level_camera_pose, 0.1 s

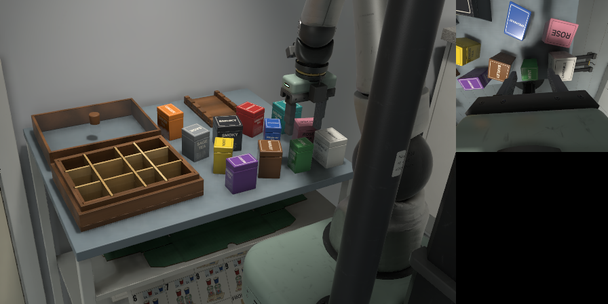R 190 517 1020, -1 100 0, 90 0 45, 64. Base. Camera 620, 2 50 87, 100 -4 0
R547629505499600500590500545064 B500500500

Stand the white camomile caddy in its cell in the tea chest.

R558630509500600500590500544064
